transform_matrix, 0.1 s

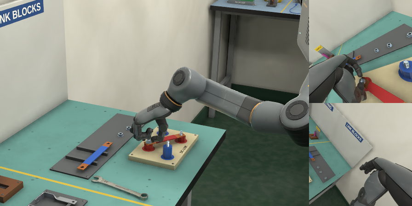R 494 -156 453, 0 0 -100, 100 0 0, 96, tips 17 -13 122, 29 106 124, 6 107 125, -18 107 121. L 570 186 39, 0 0 -100, -100 -4 0, 5, tips 17 -31 108, 25 -61 109, 6 -44 74, -13 -40 67. Camera 446 1500 719, 8 -92 -39, -100 -9 2
right matrix: 0.000 1.000 -0.001 0.494 1.000 0.000 0.000 -0.156 0.000 -0.001 -1.000 0.453; gripper: 0.096; thumb: 0.017 -0.013 0.122; index: 0.029 0.106 0.124; middle: 0.006 0.107 0.125; ring: -0.018 0.107 0.121
left matrix: 0.040 -0.999 0.000 0.570 -0.999 -0.040 0.000 0.186 0.000 0.000 -1.000 0.039; gripper: 0.005; thumb: 0.017 -0.031 0.108; index: 0.025 -0.061 0.109; middle: 0.006 -0.044 0.074; ring: -0.013 -0.040 0.067

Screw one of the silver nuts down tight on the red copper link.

right matrix: 0.001 1.000 -0.001 0.494 1.000 -0.001 0.000 -0.156 0.000 -0.001 -1.000 0.453
left matrix: 0.042 -0.999 0.000 0.569 -0.999 -0.042 0.000 0.186 0.000 0.000 -1.000 0.039; gripper: 0.001; thumb: 0.017 -0.036 0.108; index: 0.025 -0.056 0.109
